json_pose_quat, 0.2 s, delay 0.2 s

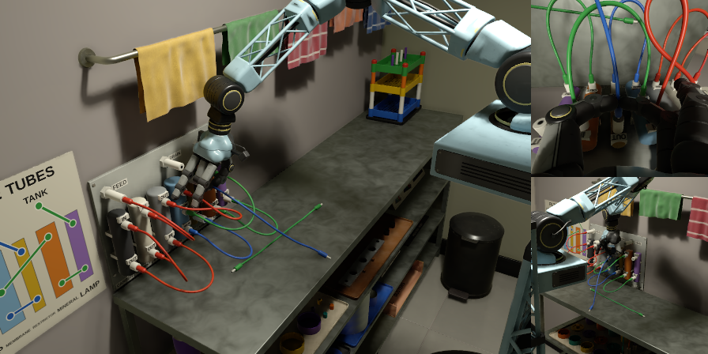R 723 411 214, 16 13 -98, -13 98 11, 0, tips 0 -15 158, 30 98 175, 0 9 161, -30 109 169. Base. Camera -221 1161 867, 62 -64 -46, -73 -68 -4
{"arm": {"position": [0.723, 0.411, 0.214], "rotation": [0.085, -0.062, 0.993, 0.062], "gripper": 0.000, "thumb": [0.000, -0.015, 0.158], "index": [0.030, 0.098, 0.175], "middle": [0.000, 0.009, 0.161], "ring": [-0.030, 0.109, 0.169]}, "base": [0.000, 0.000, 0.000]}

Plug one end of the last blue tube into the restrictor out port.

{"arm": {"position": [0.739, 0.410, 0.217], "rotation": [0.169, -0.074, 0.981, 0.057], "thumb": [0.000, -0.008, 0.155], "index": [0.030, 0.096, 0.176], "middle": [0.000, -0.001, 0.155], "ring": [-0.030, 0.108, 0.169]}}
